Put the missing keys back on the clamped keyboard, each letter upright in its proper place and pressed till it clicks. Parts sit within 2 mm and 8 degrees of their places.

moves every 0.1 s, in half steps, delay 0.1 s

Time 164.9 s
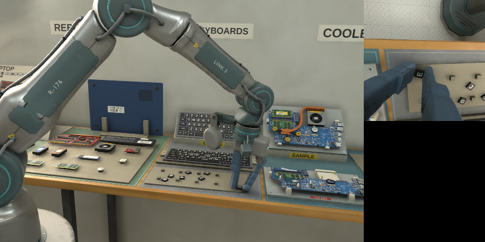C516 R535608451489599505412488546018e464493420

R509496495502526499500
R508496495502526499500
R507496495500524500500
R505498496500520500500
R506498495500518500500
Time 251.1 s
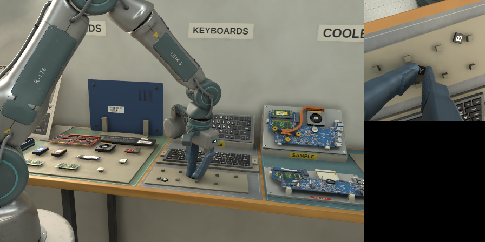C516 R505608468490599509424487564012e447483425

R518498484498438501500
R529498486498448501500
R536496487499458498500
R540498487499476498500
R539496491
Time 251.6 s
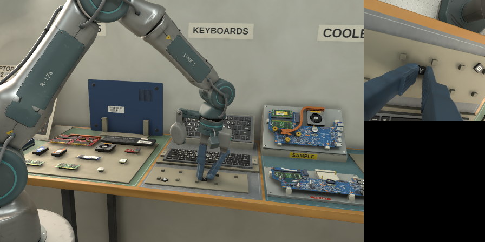C516 R513608464488599503403488521012e452486425

R531498494500504500500
R520498496500510500500
R508498498
hold
hold
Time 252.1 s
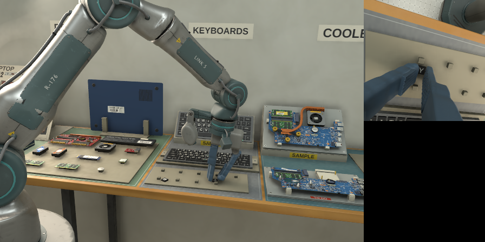C516 R520608463487599503404487524012e457489425

hold
R506498499500498498506
R516498498
R528498496500512498500
R535496492501530498500
R536496486502542499500
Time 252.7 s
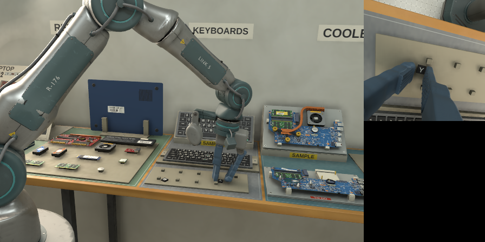C516 R524608462489599503405488529018e459491426

R535496484502548499500
R533498481500550500500
R531498478500548500500
R527498479499540498500
R522498479500530497500
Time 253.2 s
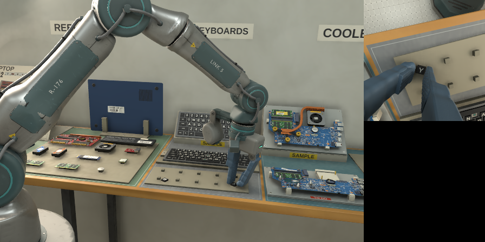C516 R534608457491599508427488567018e463493422

R513496485501520499500
R508496488500512500500
hold
hold
hold
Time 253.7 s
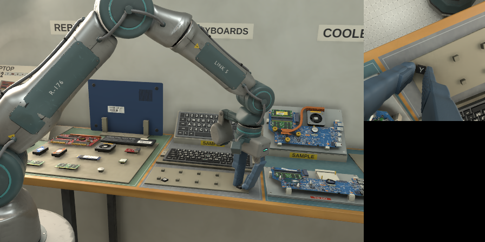C516 R537608454492599509437488576018e465494420

hold
R500498497
R502498494501502498500
R505498491501504498500
R506496489500504500500
R506496489500504500500
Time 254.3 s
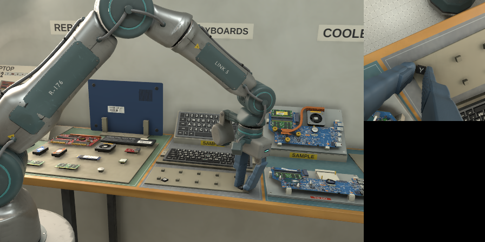C516 R539608453493599510438488578018e465494420

R505498491500504500500
R505498491500504500500
R505498491500504500500
R504496491
R504496491500502500500
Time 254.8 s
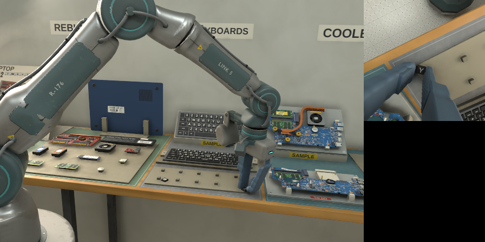C516 R540608450493599510441488580018e466494419

R502498494500504500500
R501496496
R500490497500506500500
R498484499501514498500
R500486497504544501500
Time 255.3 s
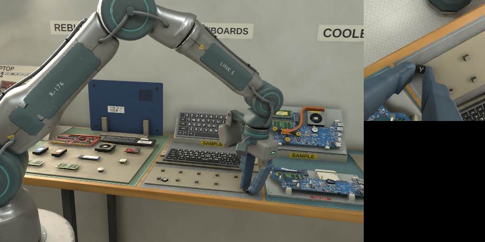C516 R541607449494599511446487583018e466494418

R502492494508574503500
R504498493510588503500
R506498495510592501500
R507498493510594499500
R506498492512596498500
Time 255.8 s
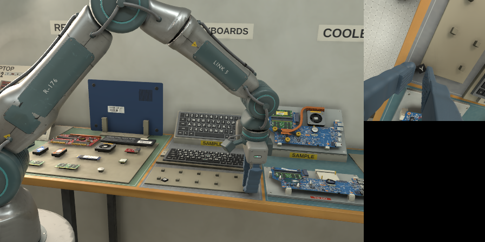C516 R543606448505598520522480595018e462490414

R506498490511592495500
R507496491508586494500
R505498492504566495500
R502498496502544496500
R500498497503524497500
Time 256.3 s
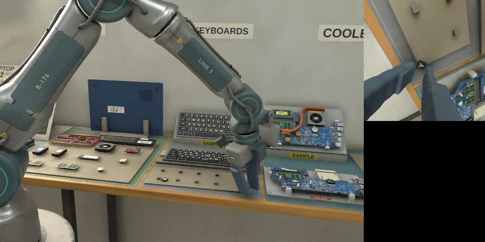C516 R545606446521596517574473561018e458487413

R498496499501508498500
hold
hold
R499500502
R502504501499500502500
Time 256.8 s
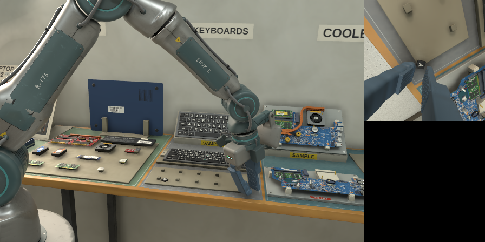C516 R545606445523596516578472556018e457486414

R502508501
R497510500
R496508499
R497504500
R498502499
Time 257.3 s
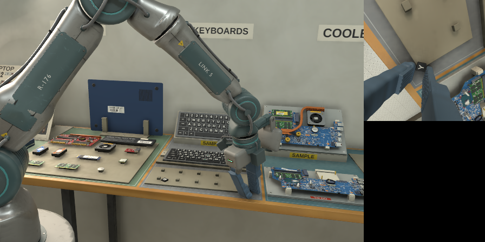C516 R545609446522596516578473556018e458487414

hold
hold
hold
R497496500500500500494
hold
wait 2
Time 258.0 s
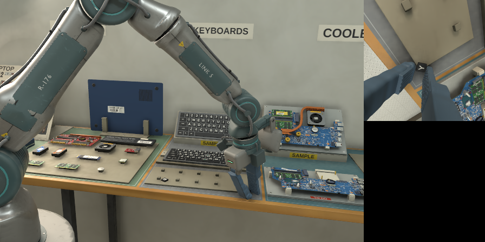C516 R545609446522596516579473556018e459488414

hold
hold
R498494499
R498490499
R498482499
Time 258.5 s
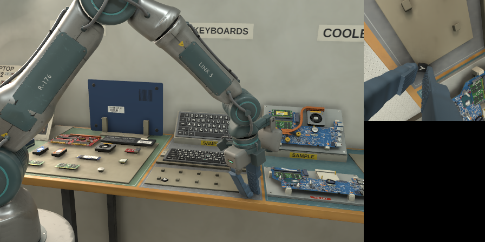C516 R546609446522596516578473556014e459488414

R497474500
R497476500
hold
hold
hold
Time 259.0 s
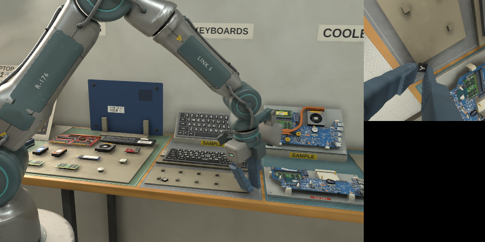C516 R546605446522596516578473556014e457486414

R495478504498492499500
R495458511496480495500
R493450522491460486500
R493454533484440476500
R493462541479428465500
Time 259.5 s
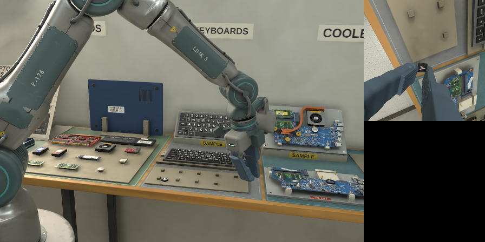C516 R545597449525595516562471573014e453484414

R490470546477424457500
R488476548477424456500
R485480549475424458500
R483486551471422463500
R481490553466422468500
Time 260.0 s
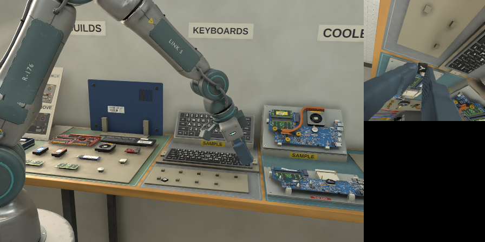C516 R542591462547585522487482598014e442479416

R481492554463422471500
R477492555462424474500
R474494556460424477500
R471494555462424476500
R472496553462424476500
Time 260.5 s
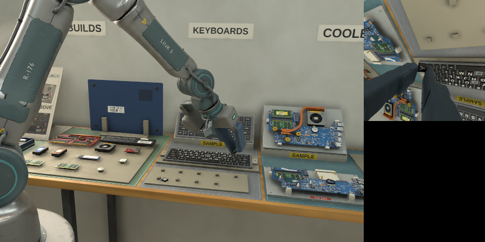C516 R536590478549582529422527556014e439478420

R470496554460422477500
R469498554459422480500
R468500551457424486500
R467502544452424496500
R467504540447426509500
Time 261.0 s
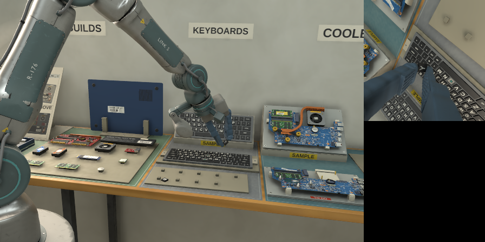C516 R529590491542586530413547484014e439479424

R468508535444428518500
R467512532444430525500
R469514527443432531500
R468518522443436534500
R469526519446440535500
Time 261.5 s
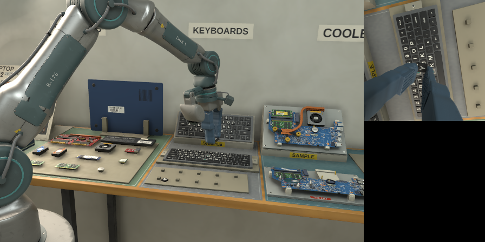C516 R521593500510600498443504418014e448490439

R471534518454448535500
R479538512469464525500
R489536506487478513500
R494520500497490505500
hold
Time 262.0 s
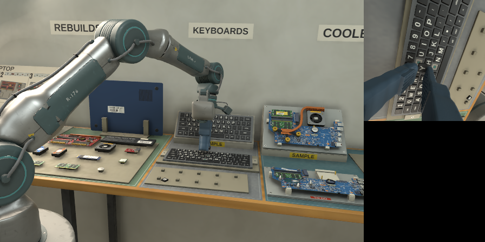C516 R516602504493595470479469407014e458510457

hold
hold
R498500498
R498504498
R498508500500500498500
R498508500
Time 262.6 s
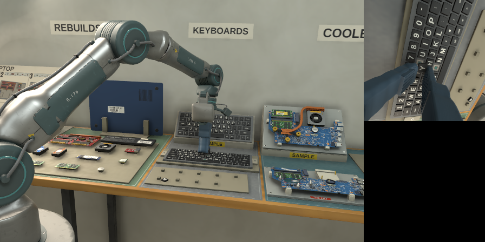C516 R516604504493595470479469407014e458510458

R498506498
R500504498
R500502498
hold
hold
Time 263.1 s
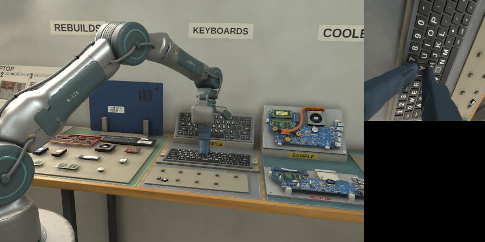C516 R516606504494595470479469407014e458511458

hold
hold
R498498498500500500504
hold
hold
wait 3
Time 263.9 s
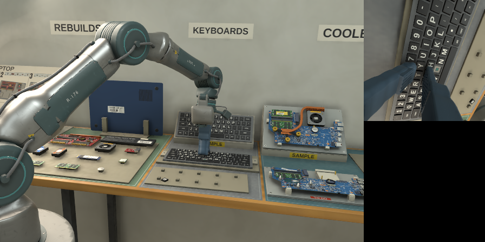C516 R516605504494595470479469407016e458511458

R498496500
R498492502502500502500
R499492506515502505500
R500492510527504510500
R500490510530504514500
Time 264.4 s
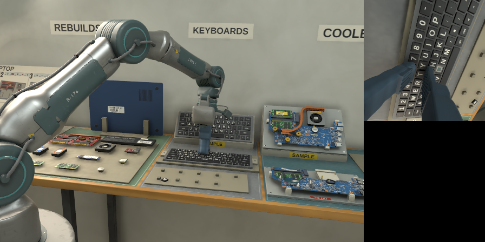C516 R516605505491597477479475406018e458510457

R500494510525504511500
R499500506516502506500
R498506500
R498512499
R498512499
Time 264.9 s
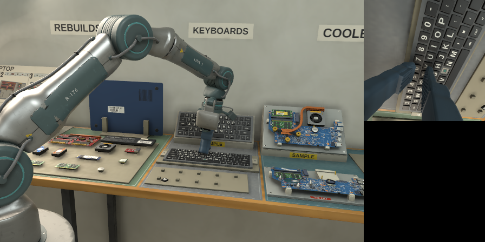C516 R516605507484598492478488403018e460507452

R498512499
R498508499
R498500499
R498490499
R498482499
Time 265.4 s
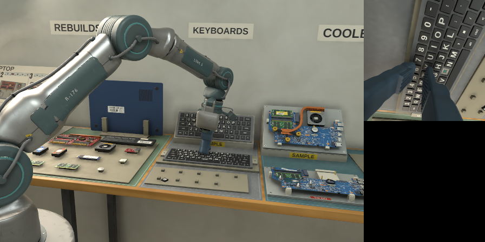C516 R516605507484598492478488403018e460508452

R498478499
R498484499
hold
hold
hold
R497480495500508498500
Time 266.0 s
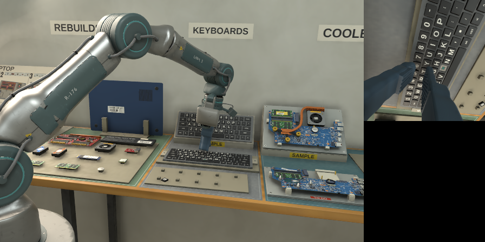C516 R516602507484598492478488403018e460507452

R496462491504518491500
R492454486515534477500
R490458480527550465500
R490466474538562459500
R490474471545568461500
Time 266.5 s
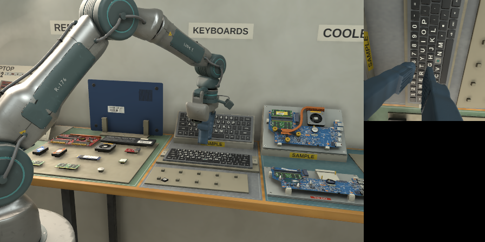C516 R515594504503600508449508414018e445487437

R487480470549572469500
R482484468552572477500
R479490463549574492500
R477494459545576508500
R476498458539576521500
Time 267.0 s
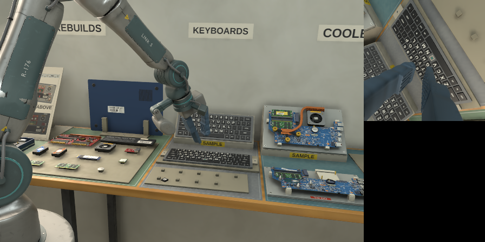C516 R511590495539586534415547478018e428475421

R474498456535576530500
R472500457534578533500
R469502457535578535500
R469502457533578534500
R472502458533578532500
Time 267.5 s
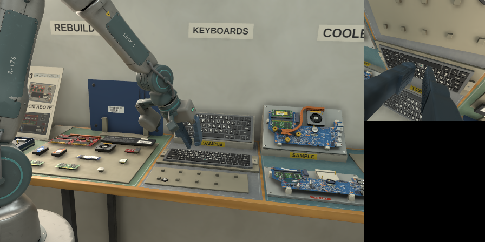C516 R503590483540585534418517555018e422472414

R471504460531578532500
R470504459530580535500
R469508460522580539500
R469512459514578545500
R467518460504576550500
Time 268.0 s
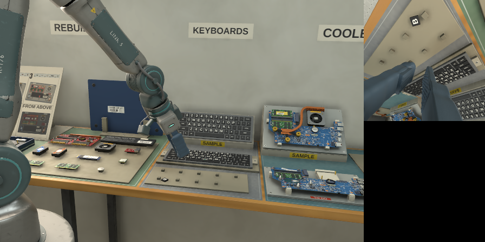C516 R496592473536589528472481594018e417470410

R468522462498576552500
R469532467494572545500
R473540472494564536500
R481542479497546520500
R489538488499526507500
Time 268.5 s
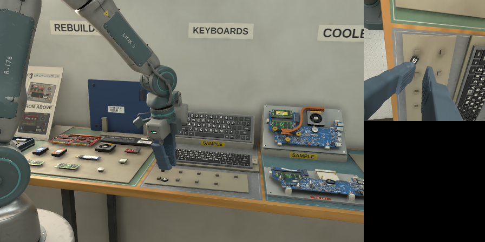C516 R488600464509599512546485588018e424472414

R494522494
R497506499500502500500
hold
hold
R501498497500496500500
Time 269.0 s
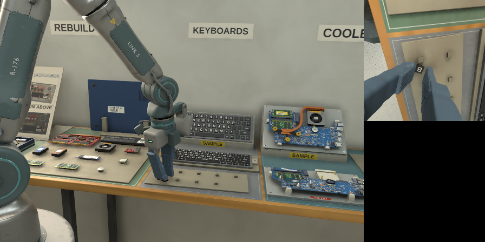C516 R487605463507599510556488582018e427473416

R501502497
R501506497500498500500
R499508498
R497506499
R497504499
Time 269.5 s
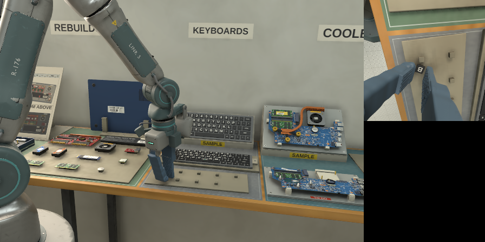C516 R487607462507599510555488583018e429474417

R498502497500508500500
R497500492500518500500
R495498489500536500500
R494496485500552500500
R492496485500560500500
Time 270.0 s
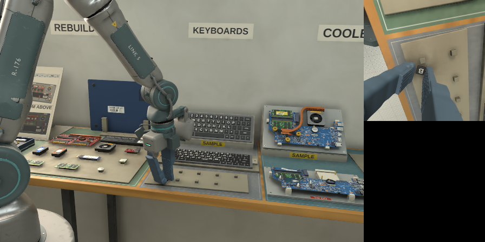C516 R487608461508599509566488574018e428474417

R491498486500564500500
R488498486500566500500
R486498488500566500500
R487498490500564500500
R484498492500562500500
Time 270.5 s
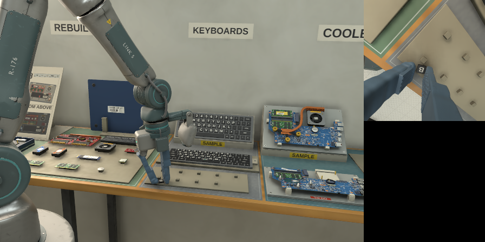C516 R485607457512599503596488524018e426473416

R483498494500556500500
R482498498500546500500
R486498499500528500500
R489498498500514500500
R494498499
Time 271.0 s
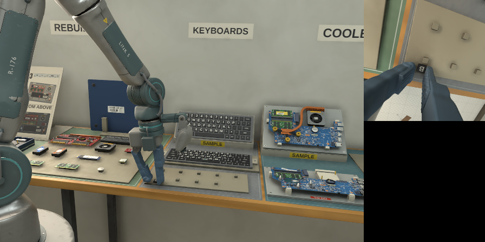C516 R480607456512599497597488478018e424473416

hold
hold
hold
R496498499500490500500
R494498501500478498500
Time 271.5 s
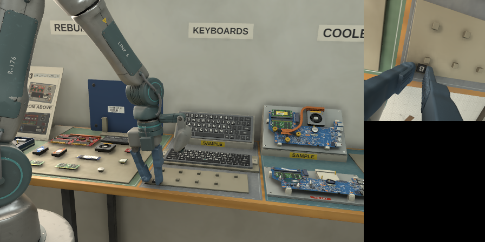C516 R480607456511599497597488477018e424473417

R490498502500468498500
R488498502500462500500
R488498501500462500500
R488498502500464500500
R488498501500466500500
